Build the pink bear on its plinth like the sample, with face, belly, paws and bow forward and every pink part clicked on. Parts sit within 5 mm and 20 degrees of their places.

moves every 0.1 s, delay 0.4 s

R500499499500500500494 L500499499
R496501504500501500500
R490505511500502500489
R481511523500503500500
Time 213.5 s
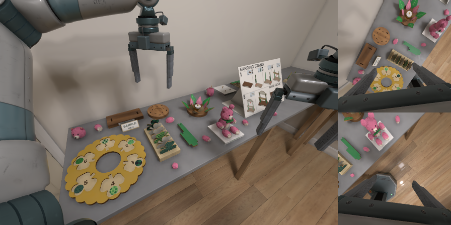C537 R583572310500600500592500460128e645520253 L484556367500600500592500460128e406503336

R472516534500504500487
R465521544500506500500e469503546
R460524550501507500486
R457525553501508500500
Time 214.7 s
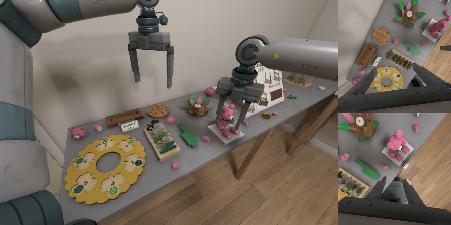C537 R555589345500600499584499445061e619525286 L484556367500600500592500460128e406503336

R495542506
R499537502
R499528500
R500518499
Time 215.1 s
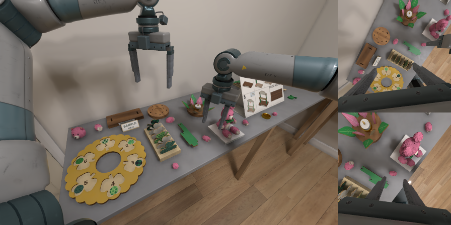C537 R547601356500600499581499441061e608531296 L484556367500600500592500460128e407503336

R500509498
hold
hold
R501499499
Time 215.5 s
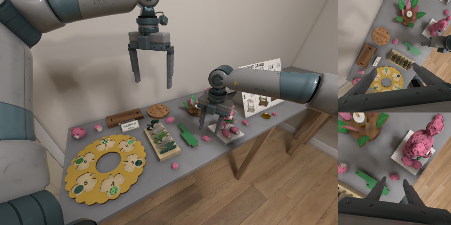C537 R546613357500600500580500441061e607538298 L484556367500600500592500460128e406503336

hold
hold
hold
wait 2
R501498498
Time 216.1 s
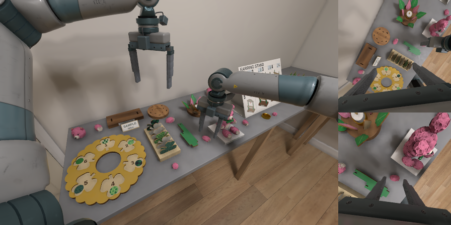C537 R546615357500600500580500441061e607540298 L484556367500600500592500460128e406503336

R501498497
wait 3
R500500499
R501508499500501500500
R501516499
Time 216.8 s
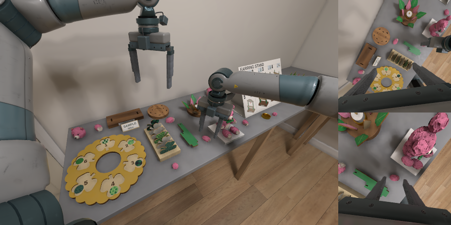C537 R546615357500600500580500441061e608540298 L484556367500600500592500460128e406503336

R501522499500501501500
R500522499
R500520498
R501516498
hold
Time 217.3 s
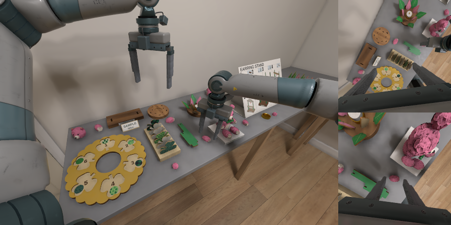C537 R546618357500600500580500440061e608541298 L484556367500600500592500460128e406503336

R501504499
hold
R500500499500500500460
R500499499500500500460
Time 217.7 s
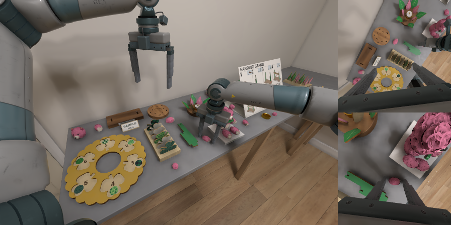C537 R546625356499600500580500440061e608545299 L484556367500600500592500460128e406503336

R500499499500500500460
R500499499500500500490
R500499499500500500490
R500499498500500500490
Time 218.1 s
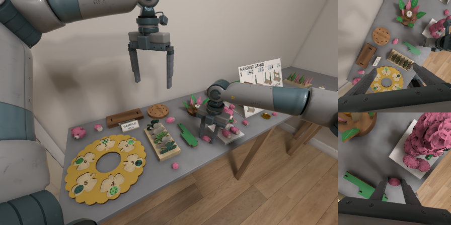C537 R546625357499600500580500440039e608546299 L484556367500600500592500460128e406503336

hold
hold
R501499499
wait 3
R500489499 L502503501500492500495
R500477499 L505507504500483500485
R500460499 L508513509500471500500
R502447498 L511518513500461500488e514498505
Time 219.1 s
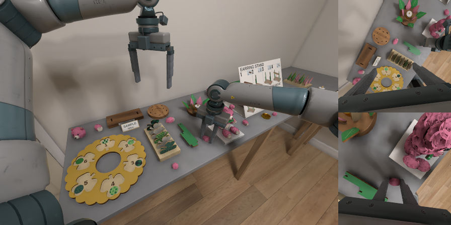C537 R546625357500600500580500440038e608546299 L484556367500600500592500460128e406503336

R506436496 L513522516501452500500e517497505
R514434493e505463488 L514524517501447500488e519496505
R531446487e520470480 L514525518501445500500e521498506
R549463481 L514525519500444500488e522498507
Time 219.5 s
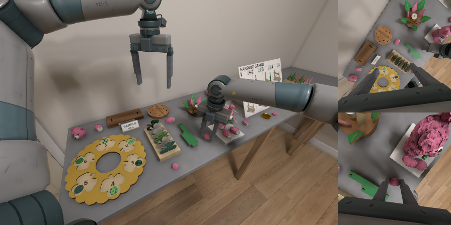C537 R546619357500600500580500440038e608543298 L485559369500600499597500476113e408503337

R563481479 L515526519500444500500e523499508
R571492482 L515526519501444500488e523502509
R573498490 L515526519501444500500e521510513
R573499500 L514526519501444500489e521512513
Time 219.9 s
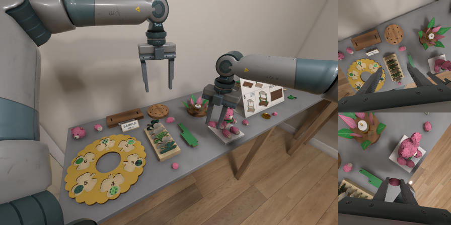C537 R549601356500600500580500440038e611531294 L489566374500600500596500526089e413502338

R570499514 L514526519501444500500e520518516
R568500525 L513525519501446500489e520517515
R562500534 L513525517501450500500e519516513
R555500540 L511526515501456499500e515520514
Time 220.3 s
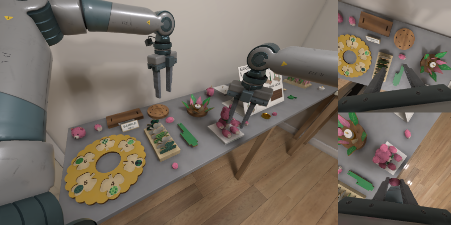C537 R573594350499600500580501440038e626529282 L494576382500600499553501585065e420502341

R545499539 L508531510501467500500e511522513
R535499535 L504535506501479499500e507521512
R525500526 L502533502e505518510
R516501517 L500525500500496500500
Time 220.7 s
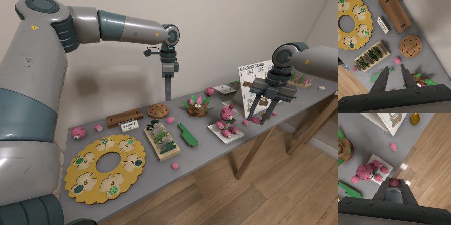C537 R596594357499600499580501440038e630532279 L499585389499600500492500600043e426507345

R508501509 L500514499
L500507499
hold
hold
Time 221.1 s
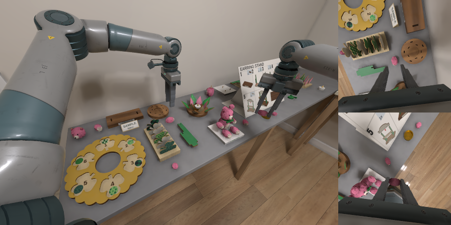C537 R609594368499600499580500440038e624534285 L501596392500600500462500593043e429513349

hold
hold
hold
L500498498
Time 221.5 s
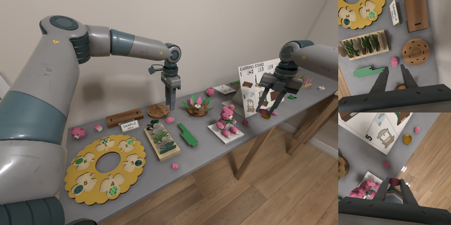C537 R612595371500600500580500440038e623535287 L501601392500600500461500592043e429516350

R499499499 L500497497
hold
R499499499
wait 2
L499511499
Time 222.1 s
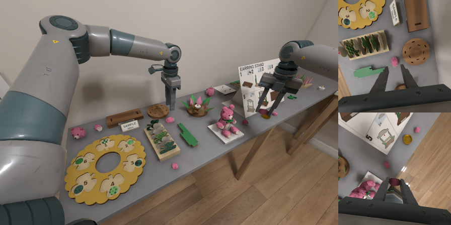C537 R611595371500600500580500440038e623535287 L501600391500600500462500592043e429515350

L499525499
L499539499500499500500
L500545499
L500545499e502530511
L500540498e500531510
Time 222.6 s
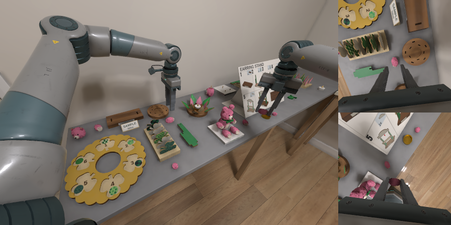C537 R611595371500600500580500440038e622535287 L501602391500600500462500592043e429516350

L500532499
L500524499
L500514499
hold
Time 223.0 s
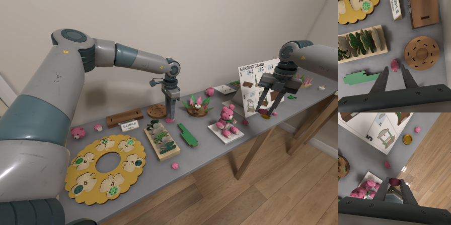C537 R611595371500600500580500440038e622535287 L501617391499600500461500592043e429523353

hold
L500499499501500500460
L500499499501500500460
L500498499500500500462
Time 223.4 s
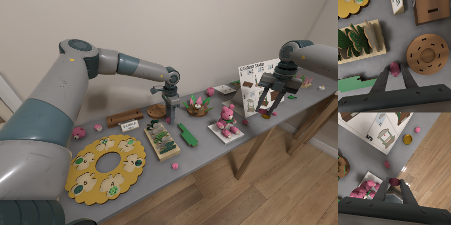C537 R611595371500600500580500440038e622535287 L501625391500600500461500592043e429529355

hold
hold
L500499499
hold
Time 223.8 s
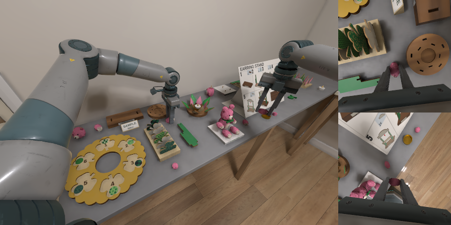C537 R611595371500600500580500440038e622535287 L501625391500600500461500592030e429530355

hold
R500498499 L500498499
R500495499e497498503 L500494499e502498501
R500490498e498493503 L500489499e502493501
R500484498e498486502 L500483499e502486501
R500478498e497481503 L500478499e502481501
R500473499e497476503 L500473499e502476501
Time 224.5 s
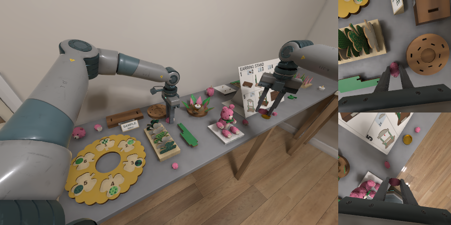C537 R611595371500600500580500440038e622535287 L501625391500600500461500592030e429530355

R500468499e496473503 L500468499e502472500
R499463499e495470503 L500464499e502470500
R499464498e496470503 L500464498e502470500
R499467498e496472503 L500467498e502472500
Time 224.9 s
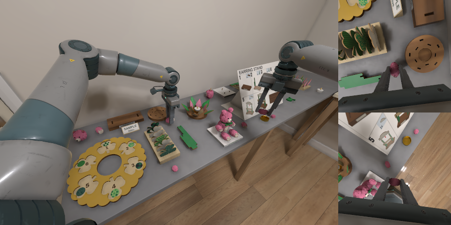C537 R611595371500600500580500440038e622536287 L501625391500600500461500592030e429531355

R500471498e497474503 L500470499e502474501
R500472499e497474503 L500471499e503474501
R500471499e497474503 L500471499e503474501
R500470498e497474503 L500471499e503473501
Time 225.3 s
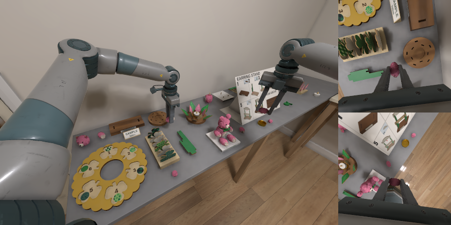C537 R611593371500600500580500440038e622536287 L501624391500600500461500592030e429530355

R500468498e497473503 L500469499e502472501
R500469498e496472503 L500469499e502472501
R500470499e496472503 L500469499e502473501
R500471499e496473503 L500470498e503473501
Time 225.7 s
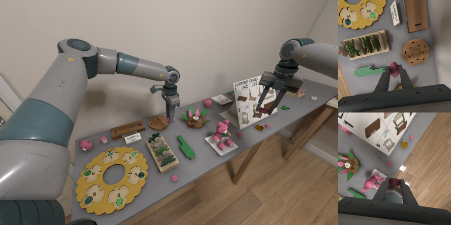C537 R611593371500600500580500440038e622536287 L501624391500600500461500592030e429530355

R500471499e497474503 L500471498e503474501
R500470498e497474503 L500470499e503473501
R500470498e497473503 L500470499e503473501
R500470498e497473503 L500470499e503473501
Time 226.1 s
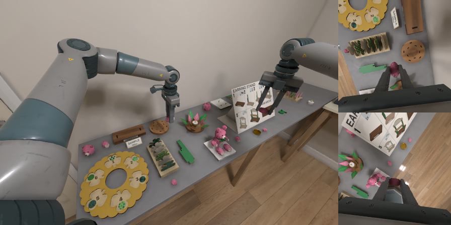C537 R611593371500600500580500440038e622535287 L501623391500600500461500592030e429530355

R499470498e496473503 L500470498e503473501
R499470498e496474503 L500470498e503473501
R500470498e496474504 L500470499e503474501
R500472498e497475504 L500472499e503475501
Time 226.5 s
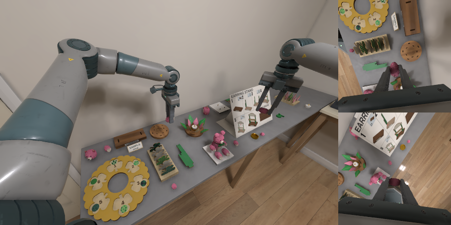C537 R611593371500600500580500440038e622536286 L501624391500600500461500592030e428530354

R500477498e498477503 L500476499e504477502
R500483499e497483503 L500482499e504482502
R500489499 L500488499e503489501
hold
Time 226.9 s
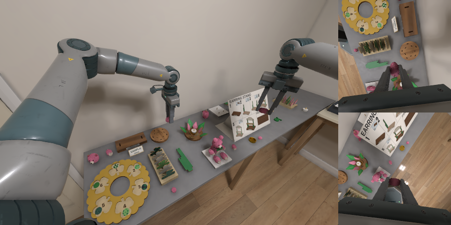C537 R611593371500600500580500440038e622536286 L501624391500600500461500592030e429530354

L500497499
hold
hold
L502503492
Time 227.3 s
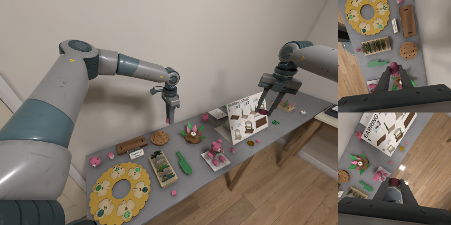C537 R611595371500600500580500440038e623536286 L501625391500600500461500592030e429530355

L505510484
R500498498 L509518474
L511524468500500499500
L512525466
L511523469
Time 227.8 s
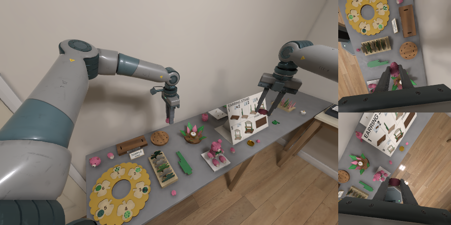C537 R611595371500600500580500440038e622535286 L501625391500600500461500592030e429530355

L509517475
L506512481
L504507489
hold
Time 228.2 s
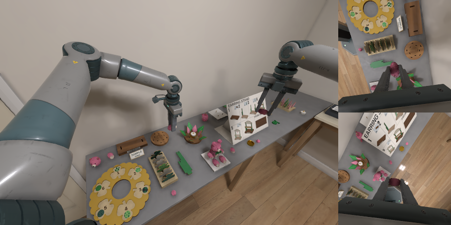C537 R611595371500600500580500440038e622535286 L504633382500600500461500592030e430532355

hold
hold
hold
B501499500
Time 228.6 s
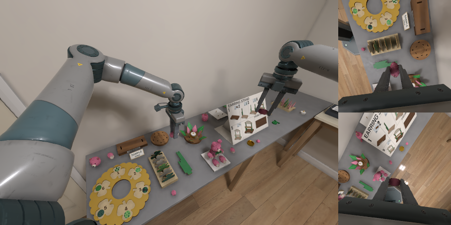C537 R611595371500600500580500440038e622535286 L507638375500600500461500592030e432534356

B504496502
B509492504
L501499499 B514488507
B518484509
B522480511
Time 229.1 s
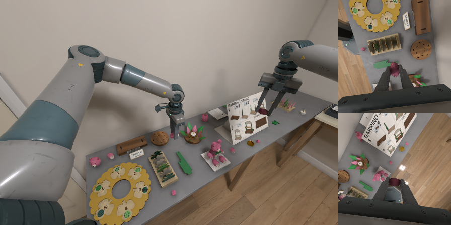C537 R611595371500600500580500440038e623535286 L507639375501600500461500592030e432534356

B526476512
B530472514
B534469516
B538467518
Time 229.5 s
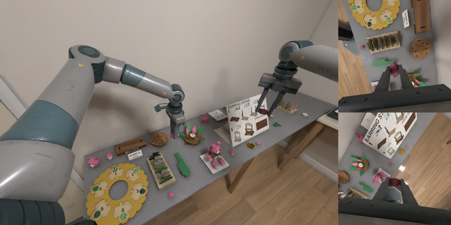C537 R612595372500600500580500440038e623535287 L508639375501600500461500592030e433534357

B541464519
B543462520
B545460522
B548458523
